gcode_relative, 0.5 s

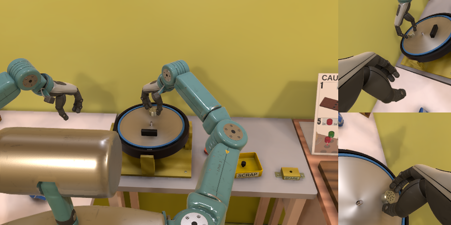R 692 -203 120, 0 0 -100, 82 57 0, 39, tips 15 19 124, 24 72 125, 7 73 126. L 605 67 199, 0 0 -100, -76 65 0, 30, tips 15 -24 124, 21 -70 125, 4 -70 125. Base. Camera -269 -150 861, 78 -9 -62, -12 -99 -1

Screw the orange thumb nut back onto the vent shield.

T1 G91 G1 X-39.4 Y-59.0 Z30.5 A0.0 B-0.2 C-3.3 S48.4
T1 M100 (thumb) -0.1 1.1 0.0
T2 G91 G1 X0.0 Y0.0 Z0.0 A0.0 B0.0 C0.0 S30.9
